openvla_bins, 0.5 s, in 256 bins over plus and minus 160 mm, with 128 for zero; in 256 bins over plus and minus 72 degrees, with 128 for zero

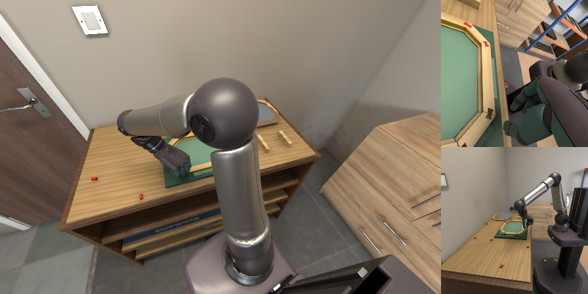R -147 87 617, -4 68 73, 96 22 -16, 10, tips 15 29 124, 15 64 125, 7 44 74, -10 40 66, -21 39 59. Base. Camera 603, 0 -68 -73

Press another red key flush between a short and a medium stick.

42 169 95 129 95 89 26 128 128 128 128 128 128 128 128 128 128 128 128 128 128 128 128 128 128
